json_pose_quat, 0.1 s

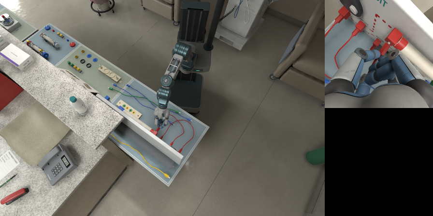R 758 -143 996, 55 -5 -83, -46 -86 -24, 1, tips 0 -9 158, -17 0 125, 0 11 158, 23 0 95. Base. Camera 1176 -28 2247, -40 -9 -91, -15 99 -3
{"arm": {"position": [0.758, -0.143, 0.996], "rotation": [0.052, -0.921, 0.263, -0.283], "gripper": 0.001, "thumb": [0.000, -0.009, 0.158], "index": [-0.017, 0.000, 0.125], "middle": [0.000, 0.011, 0.158], "ring": [0.023, 0.000, 0.095]}, "base": [0.000, 0.000, 0.000]}

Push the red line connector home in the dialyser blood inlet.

{"arm": {"position": [0.759, -0.143, 0.996], "gripper": 0.000, "thumb": [0.000, 0.002, 0.150], "index": [-0.020, 0.000, 0.121], "middle": [0.000, -0.008, 0.147], "ring": [0.023, 0.000, 0.099]}}
